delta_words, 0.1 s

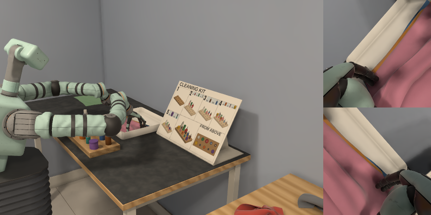R -137 637 1553, -2 100 -1, 82 2 58, 74, tips 13 -3 105, 18 81 105, 3 86 104. L -253 637 1713, -1 100 -1, -82 -2 -57, 70, tips 13 2 104, 18 -80 105, 3 -81 105. Base. Camera 1461, 0 32 95, 100 0 0

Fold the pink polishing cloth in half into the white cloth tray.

R left 2 up 2 near 1 tipaway 0 close 14t500511501i500493501m500494501 L up 1 away 1 tipaway 0 close 1t500500500i500500500m500499500
